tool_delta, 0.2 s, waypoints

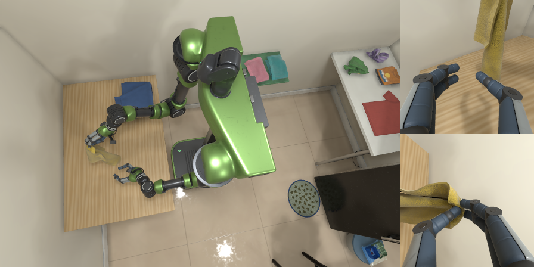R -467 1075 252, -78 26 -56, -21 -97 -15, 0, tips 0 -19 142, 12 -4 144, -12 -3 145. L -366 1286 136, -93 34 14, 22 23 95, 30, tips 0 24 145, 12 -23 147, -12 -23 146. Base. Camera 1524, 8 95 29, 100 -9 0

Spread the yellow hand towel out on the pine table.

R499490502501500500500t500525488i500481488m500481487 L523537534504516477499t500499500i500500500m500500500 B500499500
